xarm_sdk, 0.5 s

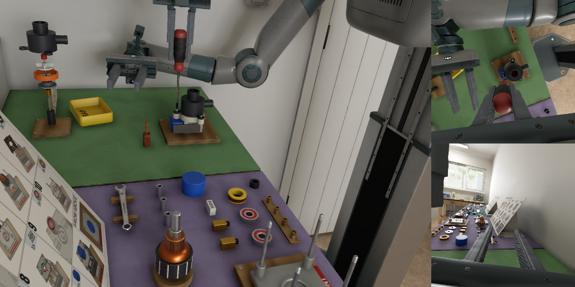R 655 -155 154, 26 97 0, 97 -26 0, 50. L 518 -180 218, 0 0 -100, -97 26 0, 29. Base. Camera 734 712 484, -31 -82 -48, -95 30 10
right.set_servo_cartesian([655.2, -155.2, 153.9, -89.5, -89.7, -15.3])
right.set_gripper_position(334)
left.set_servo_cartesian([518.3, -180.5, 217.6, 180.0, -0.1, -105.2])
left.set_gripper_position(192)
base.move(0.0, 0.0, 0.0)

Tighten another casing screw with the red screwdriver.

right.set_servo_cartesian([655.4, -155.4, 153.8, -91.1, -89.8, -13.7])
left.set_servo_cartesian([515.5, -180.3, 217.0, 180.1, 0.1, -29.2])
left.set_gripper_position(0)
base.move(0.1, -0.1, 0.0)
